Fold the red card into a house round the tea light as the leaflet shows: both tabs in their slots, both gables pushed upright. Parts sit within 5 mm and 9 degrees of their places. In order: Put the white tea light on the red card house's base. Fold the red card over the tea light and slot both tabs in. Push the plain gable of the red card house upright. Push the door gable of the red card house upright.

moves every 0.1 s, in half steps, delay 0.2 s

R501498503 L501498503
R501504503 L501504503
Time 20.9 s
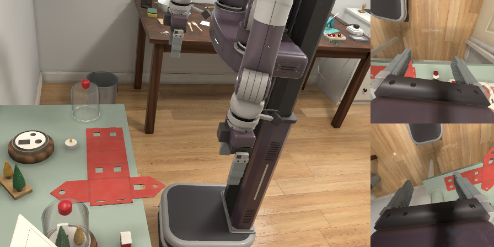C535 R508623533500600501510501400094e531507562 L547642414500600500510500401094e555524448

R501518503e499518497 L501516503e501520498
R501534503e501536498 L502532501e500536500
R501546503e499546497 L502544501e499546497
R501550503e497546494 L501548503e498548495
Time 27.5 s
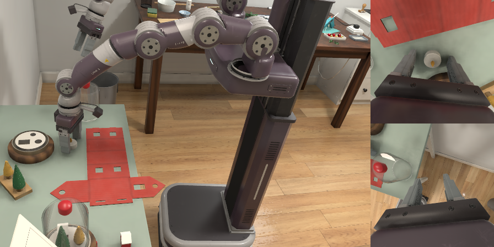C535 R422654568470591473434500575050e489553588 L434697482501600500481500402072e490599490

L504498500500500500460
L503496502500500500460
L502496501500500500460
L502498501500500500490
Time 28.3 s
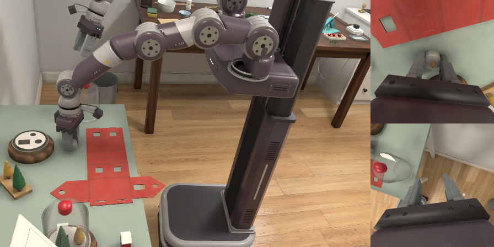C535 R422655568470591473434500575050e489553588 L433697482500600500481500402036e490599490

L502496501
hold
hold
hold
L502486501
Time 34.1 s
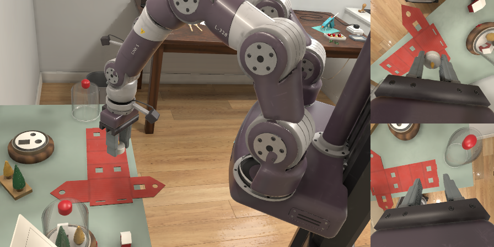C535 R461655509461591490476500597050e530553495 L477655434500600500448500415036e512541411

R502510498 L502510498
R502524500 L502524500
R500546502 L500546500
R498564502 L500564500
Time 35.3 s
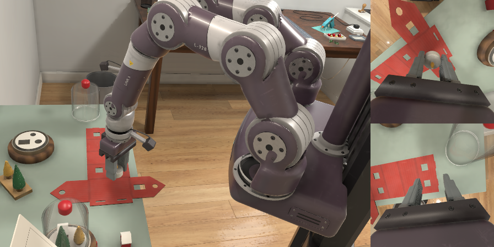C535 R460677510461591490476500597050e524571498 L477677434500600500449500414036e504557417

hold
hold
hold
L500498500
hold
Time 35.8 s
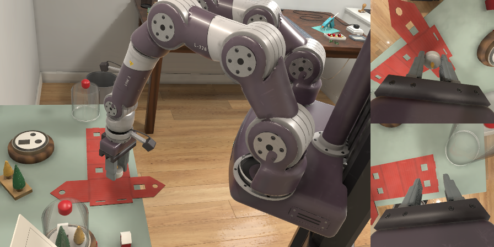C535 R460677510461591490476500597050e524571498 L477677434500600500449500414036e504557417

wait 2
R504510498500500500503
R506524498500500500493
R506544498
R508560496500500502494
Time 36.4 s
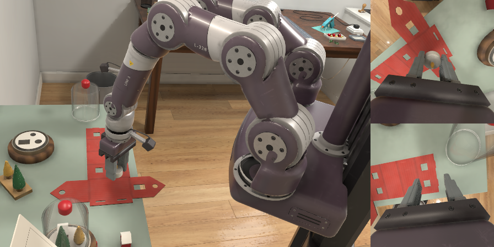C535 R460680509461592490476500597048e524573498 L477677434500600500449500414036e504557417

R508564496
R506556498 L502500498
R504542498502502500500 L500506500
R502526500 L496514504
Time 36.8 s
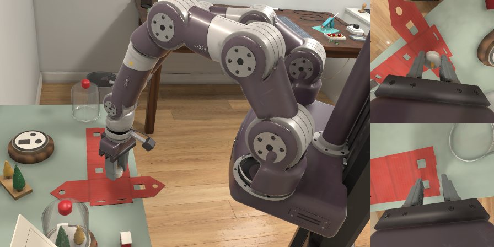C535 R461693509461591490476500597042e523585499 L477677434500600500449500414036e504557417

R502512500 L492522508
R502508500 L488530510
R502508500500500500500 L486534512
R502508500500500500460 L486534512500500500500
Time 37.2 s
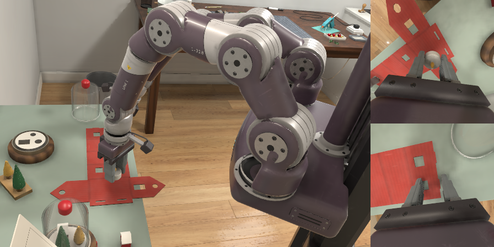C535 R461696509460591491477500597042e522588499 L475682435500600500449500414036e502562418

R502508500502500500460 L490526510
R502508500502500500472 L494516506
L496508504
hold
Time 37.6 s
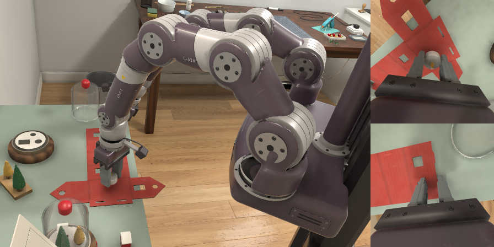C535 R461696509460591490477500597026e523588499 L473688437500600500449500414036e500569420

hold
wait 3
L502504498
L502512498
L500522498
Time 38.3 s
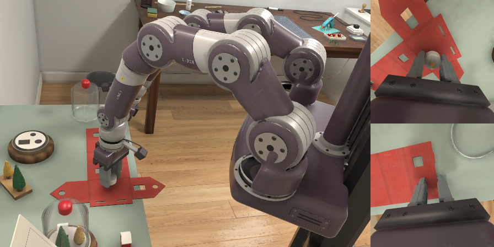C535 R461696509460591490477500597026e523588499 L473688438500600500449500414036e499569420

L500528498
L502526498
L502520498
L502512498
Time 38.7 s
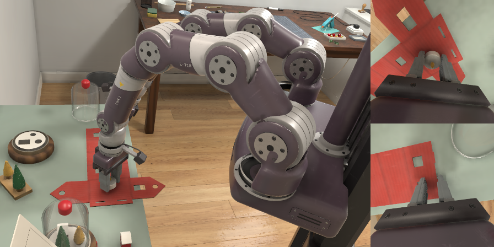C535 R461696509460591490477500597026e523588499 L473694437500600500449500414036e498574421

L500504500
hold
L502500500500500500526
hold
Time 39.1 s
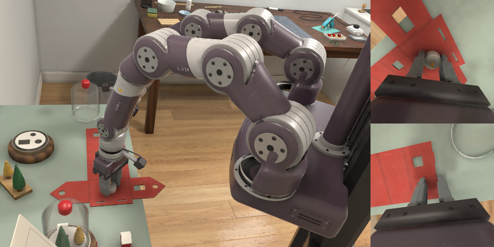C535 R461696509460591490477500597026e523588499 L473696437500600500449500414036e498576421

hold
hold
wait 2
L500486500
L498470500500502500505
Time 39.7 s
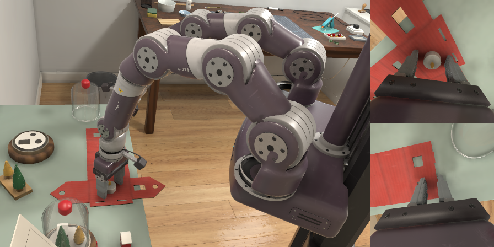C535 R461696509460591490477500597026e523588499 L473696437500600500449500414062e498576421

L494458498500512500500
L488456496500526500510
L480468494500546500500
L470482493500562500517
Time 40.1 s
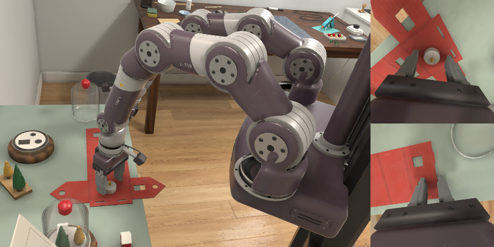C535 R461696509460591490477500597026e523588499 L472690437500600500443500418062e499569419

L464490491498570500500
L464496489498574500508
L464496489500576500500
L466498489500576500507
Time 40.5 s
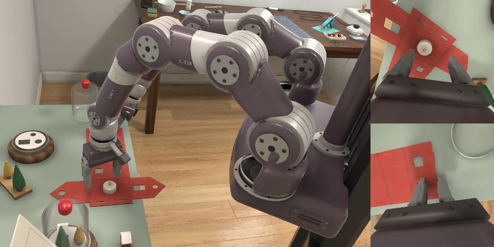C535 R461696509460591490477500597026e523588499 L465686435500600500411500454087e496569417

L464498491500576502500
L466500489500576502500
L466500489500576500500
L468504491498576500500
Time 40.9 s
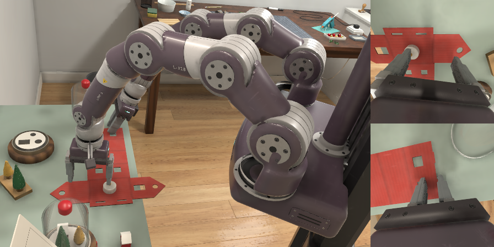C535 R461696509460591490477500597026e523588499 L457686433500600501401500510094e493572414

L470506491500576502500
L470506491500576502500
L468504491500576502500
L470506491500574502500
